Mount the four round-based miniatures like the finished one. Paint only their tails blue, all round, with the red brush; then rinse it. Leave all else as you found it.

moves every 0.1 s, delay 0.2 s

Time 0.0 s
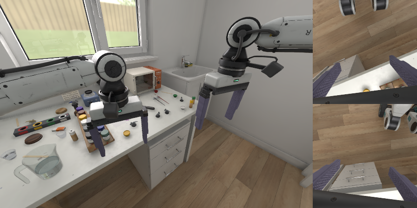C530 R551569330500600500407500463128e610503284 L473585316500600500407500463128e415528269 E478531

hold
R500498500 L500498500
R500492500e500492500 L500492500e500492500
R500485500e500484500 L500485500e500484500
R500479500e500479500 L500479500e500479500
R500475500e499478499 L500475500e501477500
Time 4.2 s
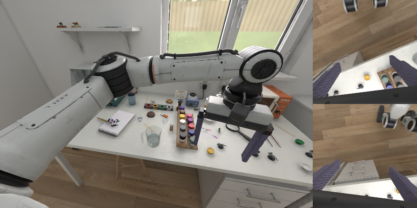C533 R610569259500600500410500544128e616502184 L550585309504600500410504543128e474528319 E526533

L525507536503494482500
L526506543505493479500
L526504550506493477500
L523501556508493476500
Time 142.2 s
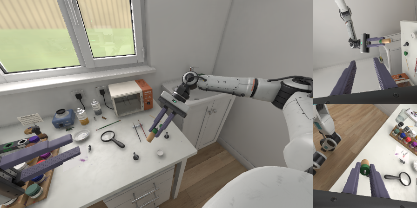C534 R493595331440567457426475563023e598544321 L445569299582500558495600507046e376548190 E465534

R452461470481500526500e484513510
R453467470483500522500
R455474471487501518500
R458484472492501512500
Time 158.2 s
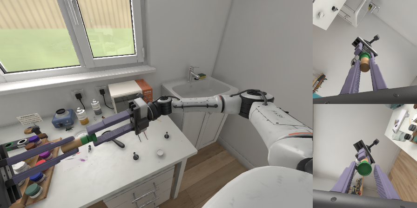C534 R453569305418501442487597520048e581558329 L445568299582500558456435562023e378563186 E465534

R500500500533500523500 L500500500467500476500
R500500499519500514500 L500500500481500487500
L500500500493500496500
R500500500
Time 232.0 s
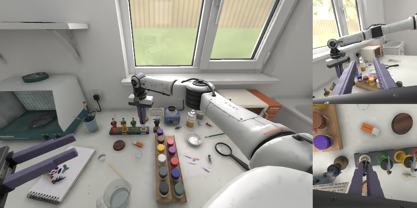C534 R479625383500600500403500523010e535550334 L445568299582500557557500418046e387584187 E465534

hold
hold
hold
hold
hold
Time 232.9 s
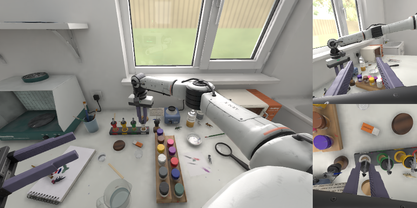C534 R479624382500600500403500523022e535550334 L446569299582500557557500418061e387584187 E465534

R499482500 L513529510
R499493500 L510522508
R500498500 L506513505
hold
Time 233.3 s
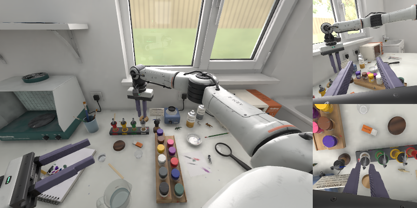C534 R479614383500600500403500523022e536544334 L451581303582500557557500418061e391590190 E465534

hold
hold
B497500496
B490500486
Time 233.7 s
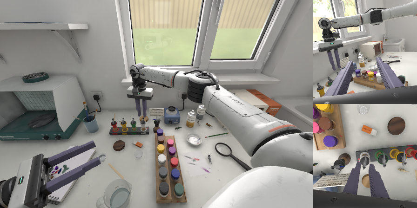C534 R479614383500600500403500523022e536544334 L453585305582500557557500418061e393592191 E465534

B480500472
R502499500 L502499499 B470501458
R503499500 B462502446
B455503437
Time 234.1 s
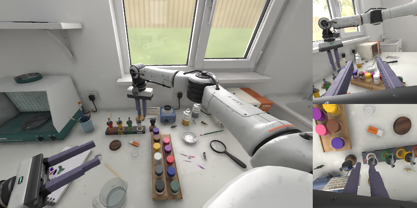C534 R479614382501600500403501523022e536544334 L453585305582500557557500418061e393592191 E465534

L501500500 B451503432
B450503429
B451503430
R500500500 B454503434
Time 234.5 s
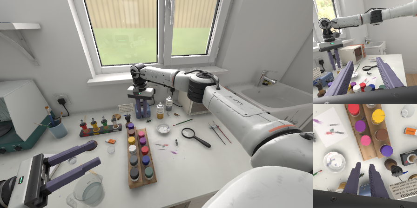C534 R479614383500600500403500523022e536544334 L453585305582500557557500418061e392592191 E465534

B459503441
B466502451
B474501464
R498501500 B484500478
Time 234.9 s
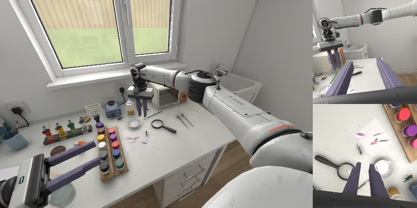C534 R479613383500600500403500523022e536544334 L453584305582500557557500418061e392592192 E465534

L498501500
R497501500
hold
hold
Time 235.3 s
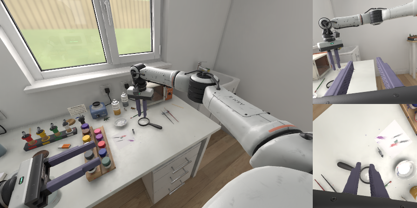C534 R479613383500600500403500523022e536544335 L453585305582500557557500418061e392592192 E465534

L501499499
hold
hold
R488499488500512500521
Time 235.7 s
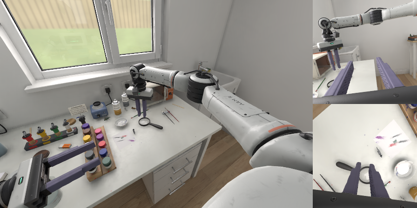C534 R479614383500600500403500523022e536544334 L453585305582500557557500418061e392592191 E465534

R474498474500526500500
R463498464500535500500
R458498459500541500500
R456497457500544500500
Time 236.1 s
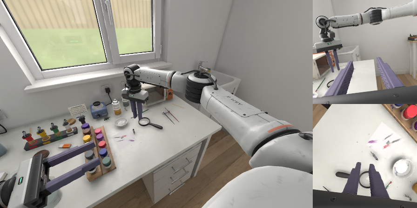C534 R471613375500600500412500547022e534544334 L453585305582500557557500418061e392592191 E465534

R456497457500544500500
R456497457500544501500
R456498457500544501500
R458504459500542501500
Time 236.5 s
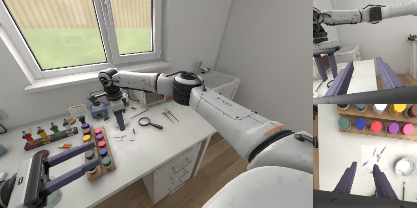C534 R452612356501600500459500591043e523543330 L453585305582500557557500418061e392592191 E465534

R462511463500538500500
R475523475500526500500
R487530487500513501500
R496521496500505501500
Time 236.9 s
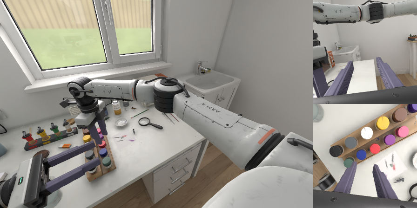C534 R434615339500600500517500599043e508544322 L453585305582500557557500418061e393592191 E465534

hold
R500500500
hold
R500502501
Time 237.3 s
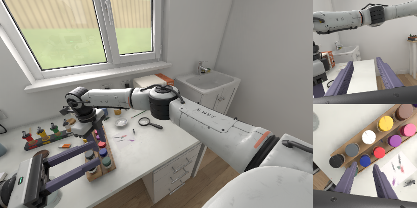C534 R432622337500600500524500597043e505548320 L453585305582500557557500418061e392592191 E465534

R499511501
R499520501
R500523501
R500521501500501500500
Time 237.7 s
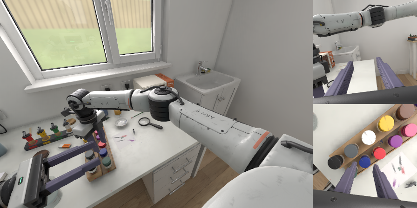C534 R432626337500600500524500597043e505550320 L453585305582500557557500418061e392592191 E465534

R500519500
R500516500500500500500
R500510500
hold
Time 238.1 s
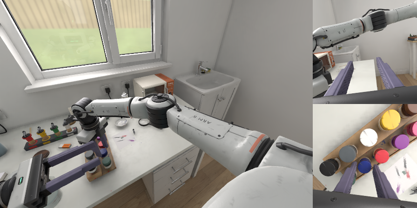C534 R432635337500600500525500597043e504554318 L453585305582500557557500418061e392592191 E465534

hold
hold
R500500500500500500460
R500500500500500500460
R500500500500500500460
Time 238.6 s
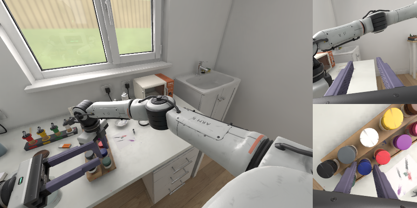C534 R432636337500600500524500597043e503556318 L453585305582500557557500418061e392592191 E465534

R500500500500500500490
R500500500500500500490
R500500500500500500490
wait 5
R500482500
R500463499500501500500
R504449497500509500500
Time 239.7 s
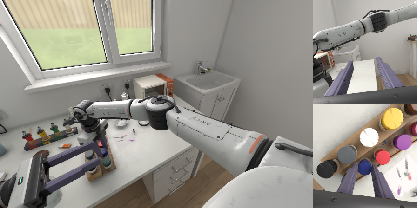C534 R432636337500600500524500597035e503556318 L453585305582500557557500418061e392592191 E465534

R510445494500519500500
R516451490499533500500
R522462485499544499500
R525470484499549499500
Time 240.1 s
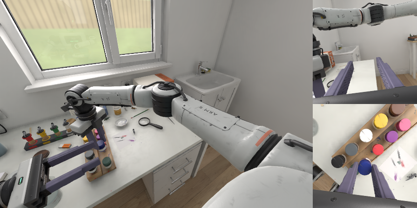C534 R434616336499600501538500592035e508545322 L453585305582500557557500418061e393592191 E465534

R525474484499550500500
R524476484499550500500
R524477483499551499500e522484507
R524477483499551499500e520482505
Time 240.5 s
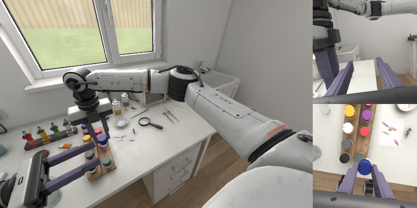C534 R444601330499600500589501545035e520537329 L453585305582500557557500418061e392592191 E465534

R525476484499550499500
R525476484499550499500
R522476482499550499500
R513477477499549499500
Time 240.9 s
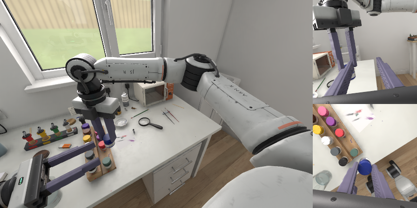C534 R455591322499600501596501471035e530530331 L453585305582500557557500418061e393592191 E465534

R501480473499544500500
R484487470500528500500e483466484
R472495472500512499500e472451472
R470498478500504500500e472463473
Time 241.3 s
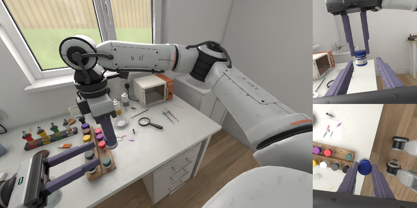C534 R461581313499600500552500415035e533523331 L453585305582500557557500418061e392592191 E465534

R475499484e478483482
R486500491e488494491
hold
hold
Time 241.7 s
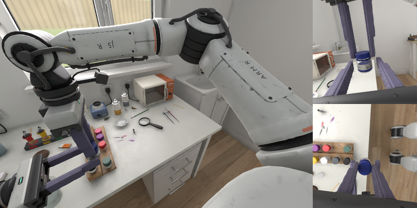C534 R449579302500600500542500409035e522508320 L453585305582500557557500418061e393592191 E465534

hold
L500500500500500500460
L500500500500500500460
L500500500500500500460
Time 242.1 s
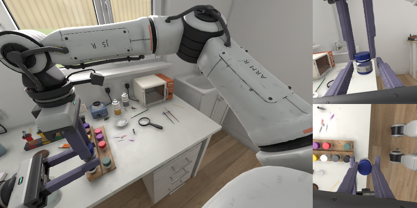C534 R448579301500600500542500409035e521507320 L453585305582500557557500418061e392592191 E465534

L500500500500500500460
L500500500500500500464
hold
hold
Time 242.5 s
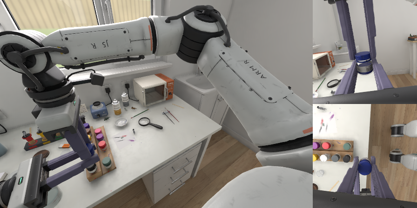C534 R448579301500600500543500410035e521508320 L453585305582500557557500418036e392592191 E465534

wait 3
R500500500500485500500
R500500500500468500500
R500500500500455500500
R500500500500448500500
R500500500500446500500
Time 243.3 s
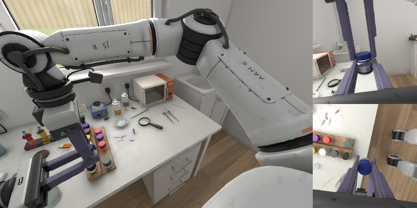C534 R448579301500600500562500421035e521509320 L453585305581500558558500419036e392592191 E465534

R500499500500446500500
R500499500500446500500
R500500500500446500500
R500500500500446500500
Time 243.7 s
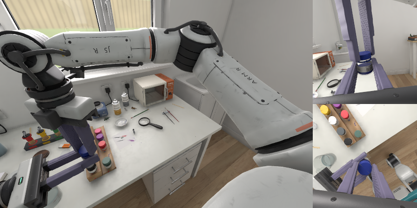C534 R448579301500600500600500490035e520514322 L453585305582500557557500418036e392592191 E465534

R500500500500446500500
R501500500499447500500
R501500500499447500500
R500499500500446500500
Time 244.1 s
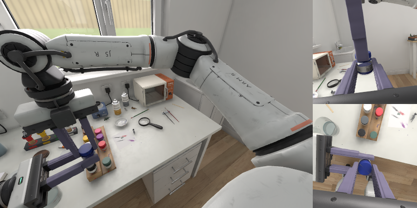C534 R448579301500600500575500566035e519518324 L453585305582500557557500418036e392592191 E465534

R500499500500446500500
R500500500500446500500
R501500500500446500500
R501499500500446499500e499503500
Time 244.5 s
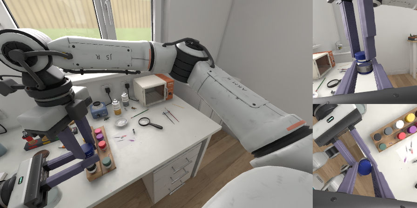C534 R448579301500600500503500600035e519522325 L453585305582500557557500418036e392592191 E465534

R500499500500446499500
R500499501500446500500
R500500501500446500500
R500500501500446499500
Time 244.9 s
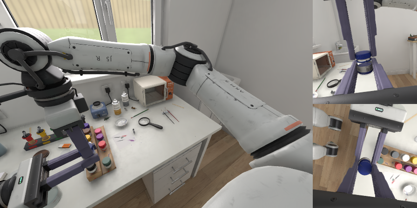C534 R448578301500600500429500570035e518524325 L453584305582500558558500418036e392592191 E465534

R500500500500446499500e500495499 L500500499
R500500500500446500500
R501499500500448500500
R500500501500453500500
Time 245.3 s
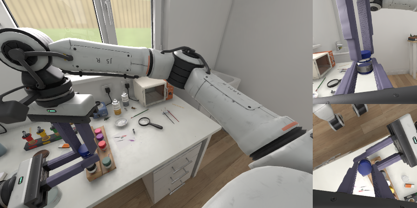C534 R448579301500600500400500495035e518526325 L453585305582500558558500418036e393592191 E465534

R500499501500462500500e498499499
R500499500500478500500
R500500500
R500501500501499500500
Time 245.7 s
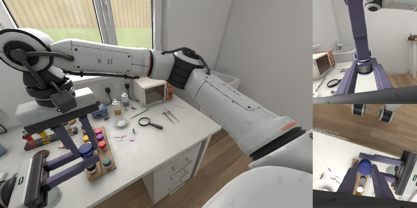C534 R448578302500600500427500432035e518527326 L453585305582500558558500418036e392592191 E465534

hold
B501500500
B508500498
B521500495
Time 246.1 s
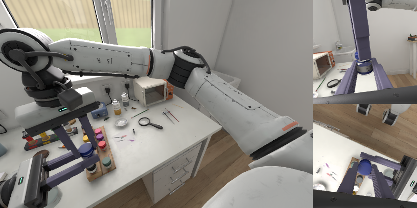C534 R448578301500600500432500427035e518526326 L453585305582500557557500418036e392592191 E465534

B535500492
R498501503 B547500490
B554499488
B558499488
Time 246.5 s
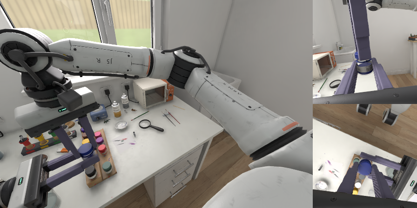C534 R448578302500600501432500427035e517526326 L453585305582500558558500418036e392592191 E465534

B557499488
B552500488
B543500490
B531500493
